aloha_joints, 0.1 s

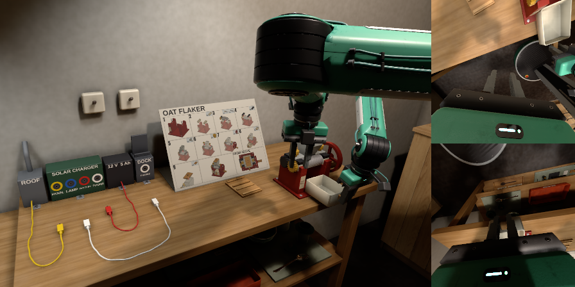R joints 78 6 -125 112 54 -74 140, 380 8 900, 21 -9 -97, 35 94 -1, 15. L joints 95 46 -113 120 82 -71 -154, 478 189 1060, 1 0 -100, -77 -64 -1, 29. Torso joints 814. Base. Camera 156 927 1447, 60 -70 -40, -75 -66 3
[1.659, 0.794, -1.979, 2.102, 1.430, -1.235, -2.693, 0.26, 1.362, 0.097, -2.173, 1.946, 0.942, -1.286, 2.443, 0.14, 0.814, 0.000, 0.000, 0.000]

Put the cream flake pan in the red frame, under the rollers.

[1.660, 0.795, -1.979, 2.103, 1.430, -1.235, -2.693, 0.26, 1.367, 0.104, -2.172, 1.939, 0.945, -1.281, 2.430, 0.09, 0.814, 0.000, 0.000, 0.000]
